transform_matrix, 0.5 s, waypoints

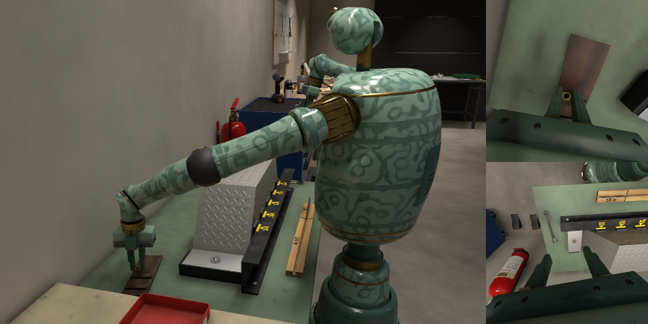R 402 -393 361, 21 13 -97, -50 87 1, 60. L 521 470 33, 0 -1 -100, -83 -56 0, 18. Base. Camera -282 1109 667, 53 -79 -31, -83 -56 0
right matrix: -0.841 -0.497 0.213 0.402 -0.479 0.868 0.130 -0.393 -0.250 0.007 -0.968 0.361; gripper: 0.060
left matrix: 0.556 -0.831 0.003 0.521 -0.831 -0.557 -0.005 0.470 0.006 0.001 -1.000 0.033; gripper: 0.018
base: 0.000 0.000 0.000

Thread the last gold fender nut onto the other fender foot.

right matrix: -0.846 -0.485 0.221 0.402 -0.468 0.874 0.128 -0.393 -0.255 0.005 -0.967 0.361
left matrix: 0.269 -0.963 -0.001 0.443 -0.963 -0.269 -0.002 0.412 0.001 0.002 -1.000 0.096; gripper: 0.000
